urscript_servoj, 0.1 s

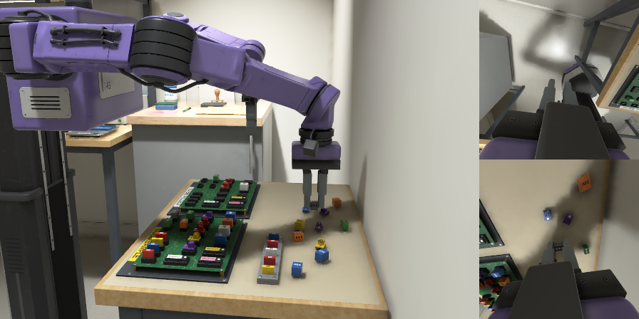R joints 90 22 71 71 -58 -86 -20, 588 -113 48, 0 0 -100, 100 5 0, 18. L joints 163 75 7 123 71 88 -171, 402 365 127, 0 0 -100, 0 -100 0, 19. Torso joints 745. Base. Camera 560 -996 357, -14 96 -24, 99 14 -1
servoj([1.5793, 0.3847, 1.2428, 1.2313, -1.0171, -1.5020, -0.3538]) # right
rq_move(207) # right
servoj([2.8462, 1.3115, 0.1239, 2.1458, 1.2351, 1.5275, -2.9779]) # left
rq_move(205) # left
set_torso([0.745])
set_base([0.000, 0.000, 0.0000])

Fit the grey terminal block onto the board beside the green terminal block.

servoj([1.6126, 0.4037, 1.2448, 1.4054, -1.0315, -1.5135, -0.4090]) # right
rq_move(255) # right
servoj([2.8498, 1.3132, 0.1207, 2.1463, 1.2336, 1.5283, -2.9787]) # left
set_base([0.000, 0.000, 0.0001])
